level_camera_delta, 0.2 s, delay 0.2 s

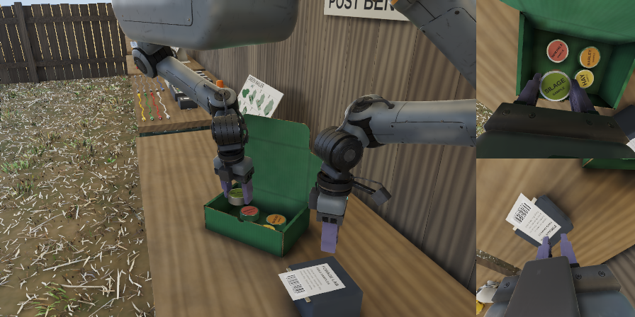R 182 467 629, 1 100 -1, 36 1 93, 22. L -8 499 889, 11 98 18, 83 0 -55, 55. Base. Camera 611, -1 40 92, 100 2 0

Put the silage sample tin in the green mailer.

R499500501500500500500 L499521501500500500494 B500500500
